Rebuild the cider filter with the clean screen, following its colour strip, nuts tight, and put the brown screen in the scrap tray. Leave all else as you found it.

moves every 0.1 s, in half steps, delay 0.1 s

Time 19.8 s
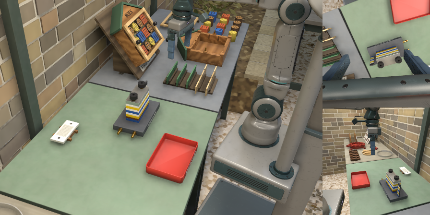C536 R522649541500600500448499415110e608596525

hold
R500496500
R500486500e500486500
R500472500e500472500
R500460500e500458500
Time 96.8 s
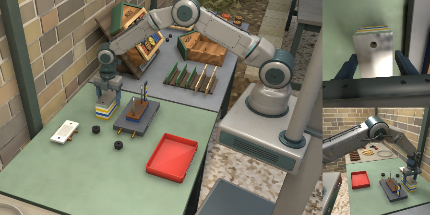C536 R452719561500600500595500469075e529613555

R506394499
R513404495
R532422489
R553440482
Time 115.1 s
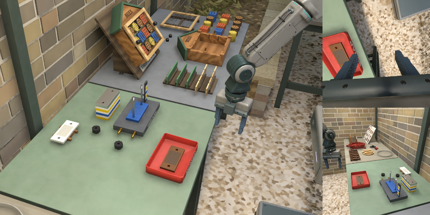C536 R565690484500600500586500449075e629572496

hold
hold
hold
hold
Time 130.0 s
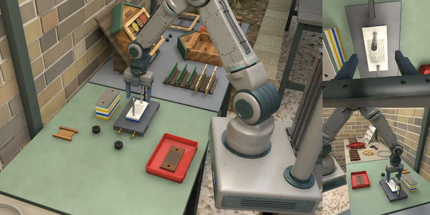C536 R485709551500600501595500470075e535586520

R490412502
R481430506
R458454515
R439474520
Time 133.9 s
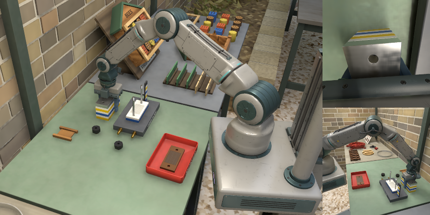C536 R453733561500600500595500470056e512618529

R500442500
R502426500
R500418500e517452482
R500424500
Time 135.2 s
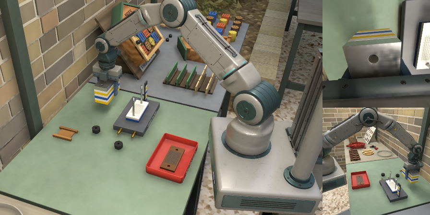C536 R453712561500600500595500470056e517605525

R532444485
R548424477
R563418468
R576424463
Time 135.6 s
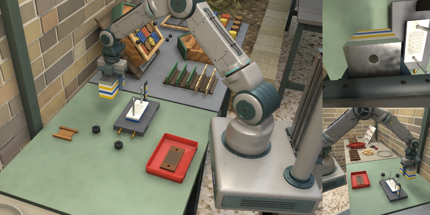C536 R460701558500600500595500470056e523596522

R583444459
R585468459
R578488463
R563498470
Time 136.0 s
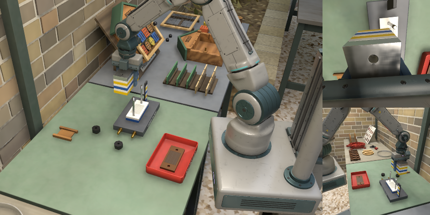C536 R476692550500600500595501470056e536581515

R544508478
R524520487
R509520496
hold
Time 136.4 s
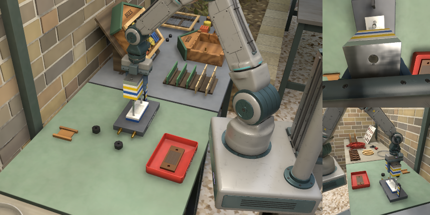C536 R484695546500600500595500470056e540577512

hold
hold
hold
R505496511
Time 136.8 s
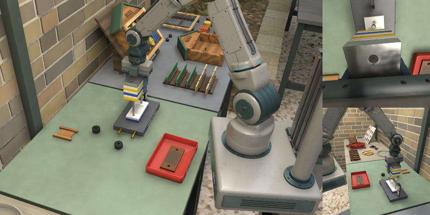C536 R484696546500600500595500470056e540578513

R509496523
R510498526
R506502517
R502508508
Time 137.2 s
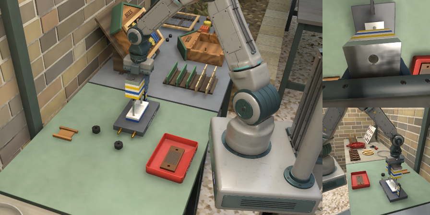C536 R485696550500600500595500470056e541578514

R500512502
R500516500
R500518500
R500518500
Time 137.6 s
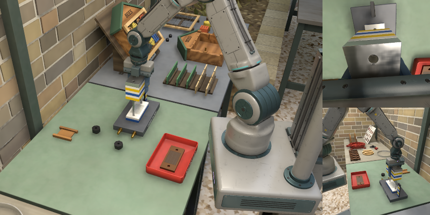C536 R485700550500600500595500470056e539580516

R500516500
R502508498
R502502498
hold
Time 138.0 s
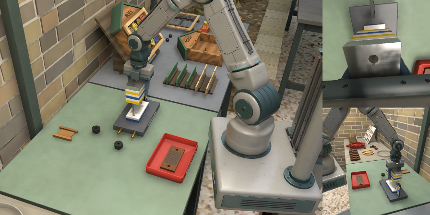C536 R485703550500600500595500470056e538582517

R500496500
hold
R500502500
R500516500
R500528500
R500534498
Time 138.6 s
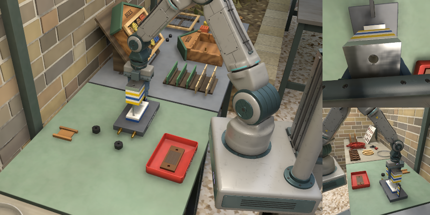C536 R485706551500600500595500470056e536584519

R502532498
R502528498
R502518500
hold
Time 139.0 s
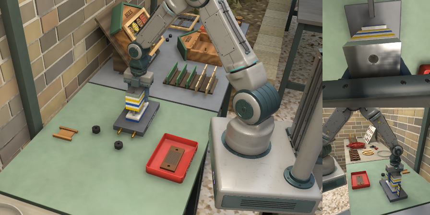C536 R485713550500600500595500470056e533587521

R500498500
R500496500
hold
R502500500
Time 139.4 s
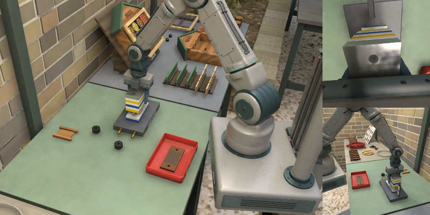C536 R485714550500600500595500470056e533587521

R502514500
R500530500
R500536500
R500528500
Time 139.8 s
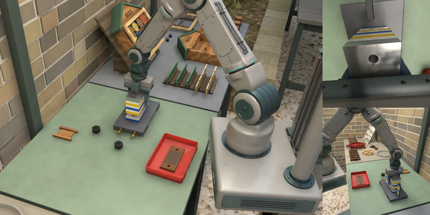C536 R485719551500600500595500470056e531590523

R500514500
hold
hold
R500504500500500500519
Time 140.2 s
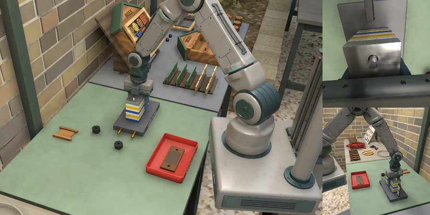C536 R485721551500600500595500470056e530591524

hold
hold
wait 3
R502478500
R502454500
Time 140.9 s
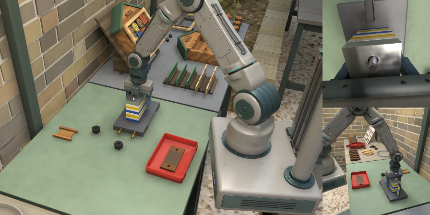C536 R485721551500600500595500470075e530591523

R500426500
R500412498
R500406500500498500500
R502412500500498500475
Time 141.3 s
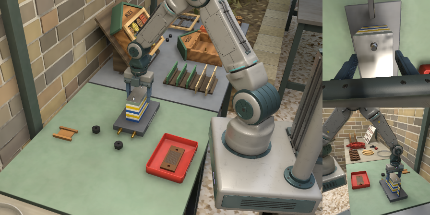C536 R485709551500600500595500470075e536584520

R498430498500494500500
R493448497500492500500
R476466485500486500500
R457476471500482500500
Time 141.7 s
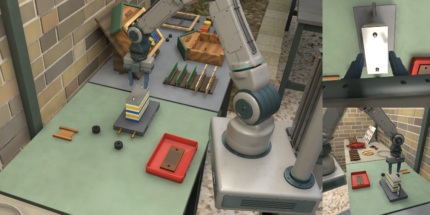C536 R485693550500600500597500474050e542577514

R428486452500478500500
R411496442500474498500
R401512434500472500500
R404532435500470500500
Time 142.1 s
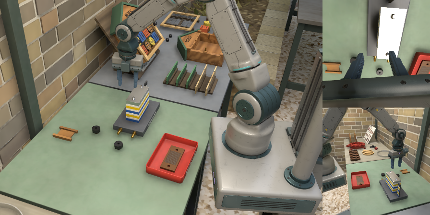C536 R472690542500600500599500488050e537579512

R411556442500470500500
R421578448500468500500
R433594455500470502500
R445600463500472502500
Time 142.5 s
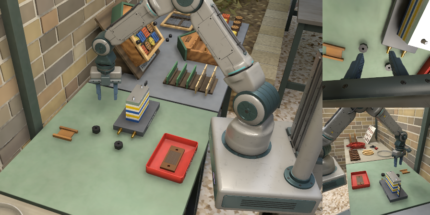C536 R454701530501600500600499509050e523589512

R457592471500476502500
R467582479498482500500
R481562488498490500500
R493544495
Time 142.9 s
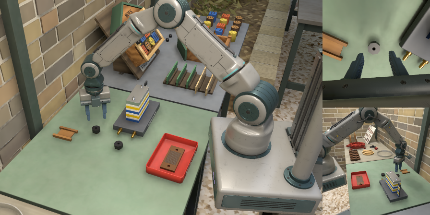C536 R445719524500600500597500526050e511603514

R498522498
hold
hold
hold
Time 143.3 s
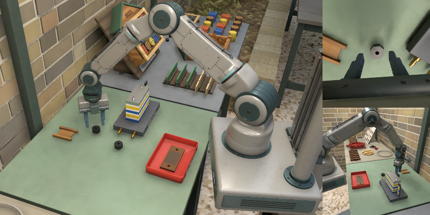C536 R444725523500600500596500527050e508607514

R502518502
R504536501500498500500
R504544501
R500532500
R500518500
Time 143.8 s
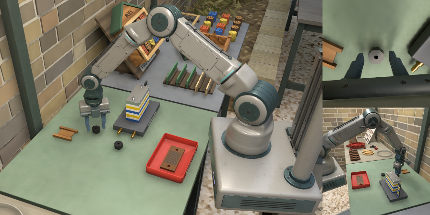C536 R444731523500600500596500528050e507610515

hold
hold
R502500500500500500460
R500500500500500500460
R500500500500500500460
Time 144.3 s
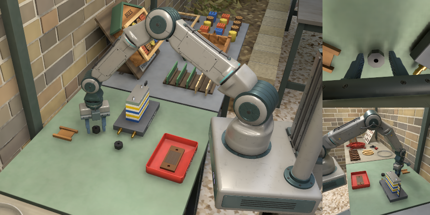C536 R444733523500600500596500528050e506612515

hold
hold
R500500500500500500468
hold
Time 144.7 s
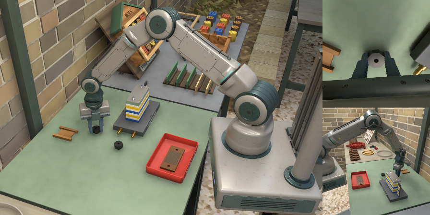C536 R444733523500600500596500528031e506612515

hold
R504480501500496500500
R509456504500490500500
R525430511500474502500
R540416516500456502500
R554404521500442500500
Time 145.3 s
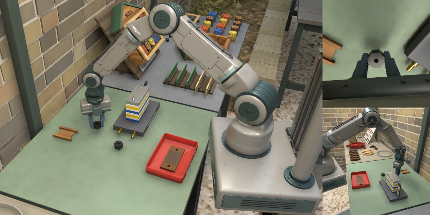C536 R446726524500600500593500536031e510606516

R560396524502434498500
R565394525502430498500
R570398528500430500500
R574414529500432500500e590440507
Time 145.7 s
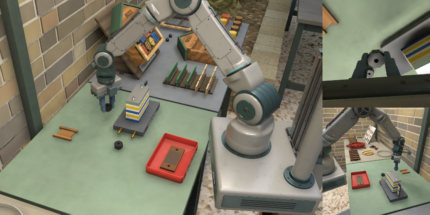C536 R460703529500600501565499576031e531588520

R574432529500436498500e587454512
R571458525500446498500e580476528
R565482527500456498500e575494543
R554502523500468500500e556506543
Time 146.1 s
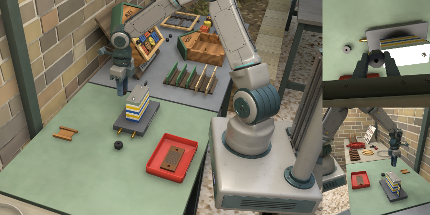C536 R472691534500600501532499595031e544582522

R536514517500478500500e539512537
R520524508500488500500e517518529
R507528503e503518524
R500518500
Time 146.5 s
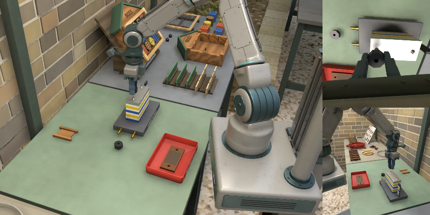C536 R481694537500600501515499599031e552585531

hold
R500500500
hold
hold
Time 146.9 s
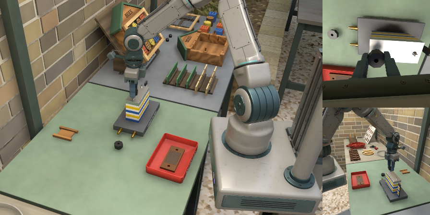C536 R481696537500600501515499599031e552585532

R500504500
R502510498e503512514
R502516498e502518520
R500516500e502518520
R500516500e497512513
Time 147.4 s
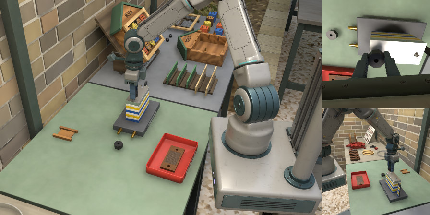C536 R481698537500600501515499599031e552587534

R500516500e495510507
R500510500498506500500e494504501
R502506500500518500500e495498495
R502506500500558500500
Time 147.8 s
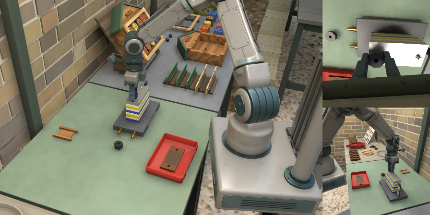C536 R481700537500600500518500598031e552589535

R502506500498598500500
R502508498498622498500e469474453
R502508498498628500500
R502508498498630500500
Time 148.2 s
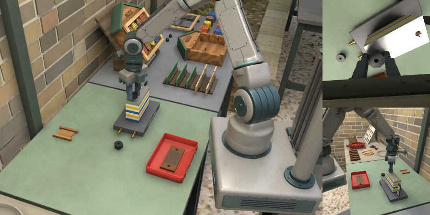C536 R481700537500600501574500567031e548585529

R502508498498630500500
R502508498498630500500
R502508498498630500500
R502508498498630500500
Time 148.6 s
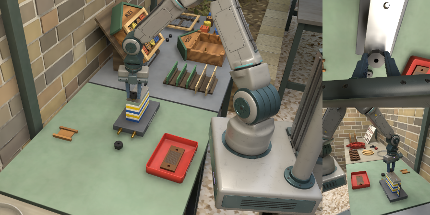C536 R481700537500600501599500485031e543581520

R502508498498628500500
R502508498498628500500
R502508498500630500500
R500508498500630500500
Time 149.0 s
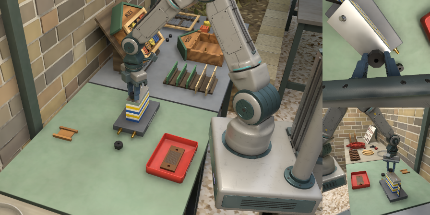C536 R481700537500600500552500414031e538579513

R500508498500630500500
R500508498500630500500
R500508498500630500500
R500508498500628500500
